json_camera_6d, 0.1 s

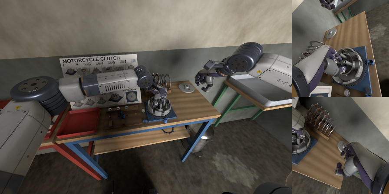R 285 -46 533, 0 76 65, -18 -64 74, 15, tips 17 26 106, 18 68 108, 6 43 74, -9 40 66, -21 39 59. L 78 30 584, 0 76 65, -78 40 -47, 13, tips 16 -27 124, 15 -67 126, 7 -43 73, -10 -39 65, -22 -40 59. Base. Camera 1307, 0 -76 -65
{"right": {"position": [0.285, -0.046, 0.533], "rotation": [-0.984, 0.116, -0.134, -0.177, -0.644, 0.744], "gripper": 0.015, "thumb": [0.017, 0.026, 0.106], "index": [0.018, 0.068, 0.108], "middle": [0.006, 0.043, 0.074], "ring": [-0.009, 0.040, 0.066], "little": [-0.021, 0.039, 0.059]}, "left": {"position": [0.078, 0.030, 0.584], "rotation": [0.622, 0.509, -0.594, -0.783, 0.403, -0.474], "gripper": 0.013, "thumb": [0.016, -0.027, 0.124], "index": [0.015, -0.067, 0.126], "middle": [0.007, -0.043, 0.073], "ring": [-0.010, -0.039, 0.065], "little": [-0.022, -0.040, 0.059]}, "base": [0.000, 0.000, 0.000]}

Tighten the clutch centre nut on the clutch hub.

{"right": {"position": [0.285, -0.046, 0.533], "rotation": [-0.984, 0.116, -0.134, -0.177, -0.644, 0.744], "gripper": 0.015, "thumb": [0.017, 0.025, 0.107], "index": [0.018, 0.068, 0.108], "middle": [0.006, 0.043, 0.074], "ring": [-0.010, 0.040, 0.065], "little": [-0.021, 0.039, 0.059]}, "left": {"position": [0.077, 0.030, 0.585], "rotation": [0.621, 0.509, -0.596, -0.784, 0.402, -0.473], "gripper": 0.013, "thumb": [0.014, -0.027, 0.124], "index": [0.014, -0.067, 0.125], "middle": [0.006, -0.044, 0.074], "ring": [-0.010, -0.040, 0.065], "little": [-0.021, -0.040, 0.059]}, "base": [0.000, 0.000, 0.000]}
